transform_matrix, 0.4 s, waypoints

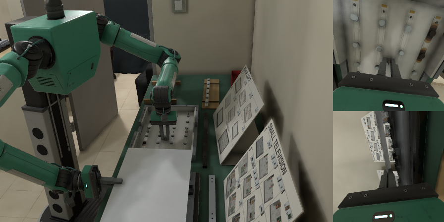R 495 -398 73, 97 25 -1, -1 1 -100, 2. L 509 4 19, 1 -1 -100, -97 -24 -1, 13. Base. Camera 1009 -1196 814, -33 83 -46, 94 35 -5
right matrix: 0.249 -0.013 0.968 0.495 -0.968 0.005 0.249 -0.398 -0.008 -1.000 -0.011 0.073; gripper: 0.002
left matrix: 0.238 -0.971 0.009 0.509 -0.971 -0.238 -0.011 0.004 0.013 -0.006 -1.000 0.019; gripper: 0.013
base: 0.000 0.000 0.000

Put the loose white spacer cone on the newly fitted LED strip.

right matrix: 0.255 -0.002 0.967 0.495 -0.967 0.009 0.255 -0.399 -0.009 -1.000 0.000 0.073; gripper: 0.000
left matrix: 0.238 -0.971 0.009 0.509 -0.971 -0.238 -0.004 0.004 0.006 -0.008 -1.000 0.036; gripper: 0.000
base: 0.000 0.000 -0.001
